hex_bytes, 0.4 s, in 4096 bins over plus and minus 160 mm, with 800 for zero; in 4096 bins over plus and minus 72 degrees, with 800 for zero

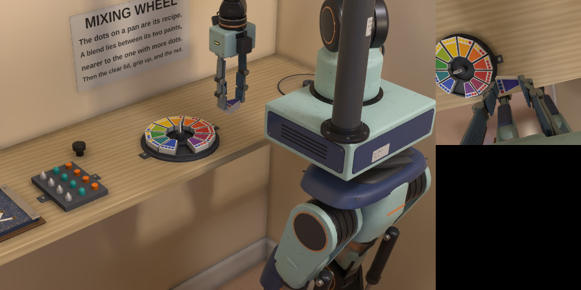R 36 758 1523, 0 100 1, 75 -1 66, 46. Base. Camera 861, 0 51 86, 100 -1 0

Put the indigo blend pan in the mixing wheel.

8232908188067FE32EB4C800800800
